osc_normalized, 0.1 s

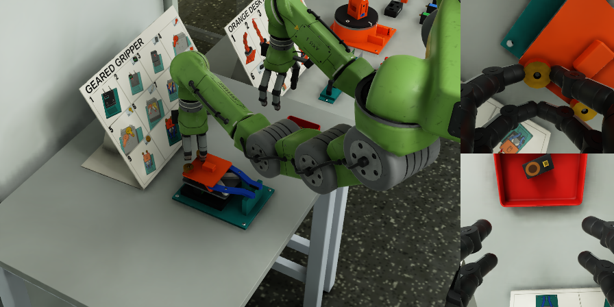R 502 -296 991, 0 0 -100, 0 100 0, 80, tips 18 -48 147, 18 48 147, -18 48 147, -18 -48 147. L 609 -46 936, 0 0 -100, -60 80 0, 18, tips 18 17 146, 18 -18 146, -18 -5 142, -18 6 142. Base. Camera -108 1068 2130, 36 -65 -67, -88 -48 0

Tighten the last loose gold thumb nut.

[0.000, 0.000, 0.000, 0.000, 0.000, 0.000, -0.27, 0.000, 0.000, 0.000, 0.000, 0.000, 0.000, 0.000, 0.000, 0.000, 0.000, 0.000, 0.000, 0.004, -0.003, 0.002, 0.000, 0.000, 0.000, 0.94, -0.002, 0.014, 0.007, 0.000, -0.021, 0.011, 0.000, -0.019, 0.011, 0.000, 0.020, 0.011, 0.000, 0.000, 0.000]
